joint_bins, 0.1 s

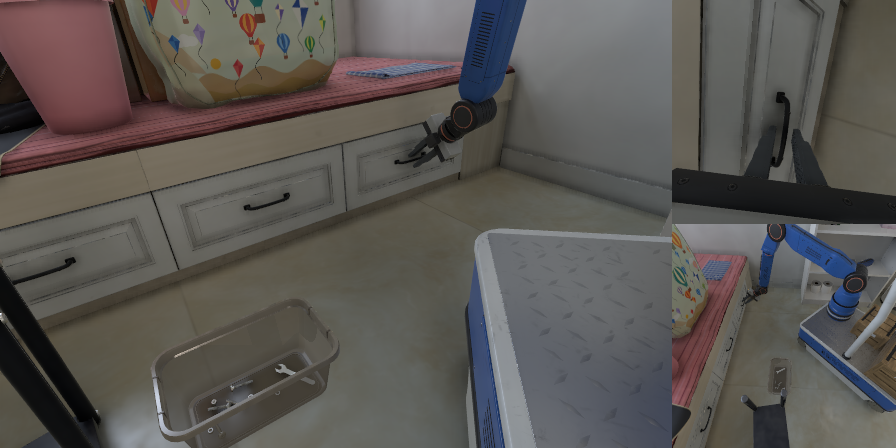R joints -26 65 101 -24 -37 97, 1041 383 155, 54 54 -65, -46 -46 -76, 26. Camera -94 339 557, 84 24 -49, 24 -97 -8

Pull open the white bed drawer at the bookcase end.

128 128 128 128 128 128 0
